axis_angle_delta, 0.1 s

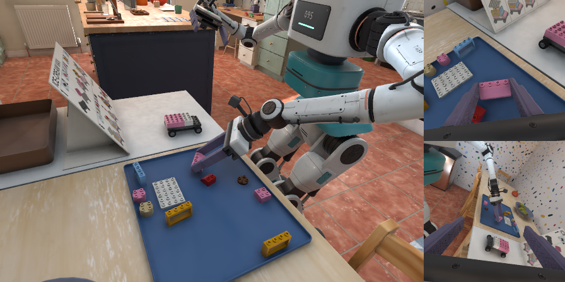R 426 -212 1033, 2 95 -31, 91 11 40, 128. L 547 258 783, 68 -26 -68, -35 -94 0, 63. Camera 642 804 1233, -19 -80 -57, -98 20 5

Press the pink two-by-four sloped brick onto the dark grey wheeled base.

right position: 0.0 0.0 0.0
left position: -0.4 -3.4 2.3; rotation: 0.00 0.00 1.00 3.5; gripper: 5.3
